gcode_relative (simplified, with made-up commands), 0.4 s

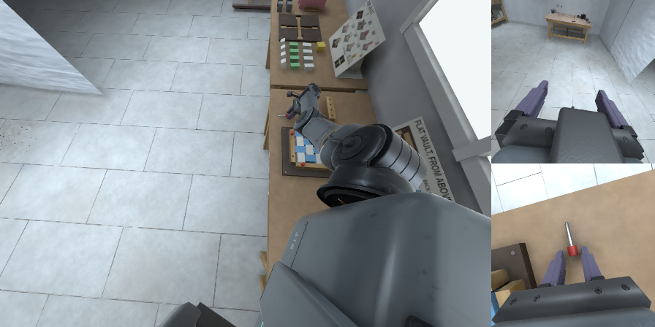R 253 -766 20, 31 12 -94, 36 -93 0, 32. L 566 425 578, 88 31 -35, 32 -95 -2, 94. Base. Head -62 69. Camera 186 -49 875, 17 -32 -93, -88 -47 0

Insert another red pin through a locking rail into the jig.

T1 G91 G1 X0.3 Y0.5 Z-2.3 A0.2 B0.1 C0.0 S0.2
